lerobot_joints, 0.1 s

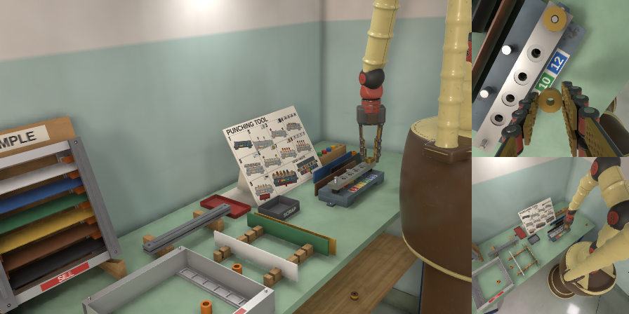R joints 5 14 49 102 -1 15 -147, 448 -34 957, -1 -1 -100, -58 -81 1, 30. Torso joints 416. Base. Camera -640 997 1483, 86 -40 -33, -44 -89 -7
{"j1.pos": 4.6, "j2.pos": 14.5, "j3.pos": 48.9, "j4.pos": 102.3, "j5.pos": -1.4, "j6.pos": 14.5, "j7.pos": -147.4, "grip.pos": 23, "t1.pos": 416.1, "forward.pos": 0.0, "left.pos": 0.0, "turn_left.pos": 0.0}

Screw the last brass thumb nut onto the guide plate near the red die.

{"j1.pos": -2.6, "j2.pos": 14.3, "j3.pos": 49.0, "j4.pos": 102.8, "j5.pos": 1.0, "j6.pos": 14.2, "j7.pos": -153.1, "grip.pos": 0, "t1.pos": 416.2, "forward.pos": 0.3, "left.pos": -0.1, "turn_left.pos": 0.0}
